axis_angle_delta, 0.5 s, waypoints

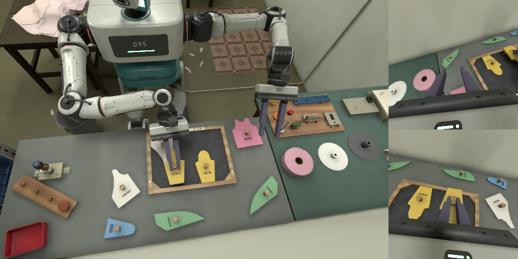R 555 86 66, 69 5 -73, 8 -100 0, 16. L 499 429 156, 75 -13 -65, -17 -98 0, 45. Base. Camera 780 89 805, -44 11 -89, 13 99 5

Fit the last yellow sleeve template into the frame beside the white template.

right position: 0.2 0.4 -1.7; rotation: 0.23 0.00 -0.97 1.6; gripper: 0.0
left position: 0.0 0.0 0.1; rotation: -0.43 -0.47 -0.77 0.1
base: 0.0 0.0 0.0
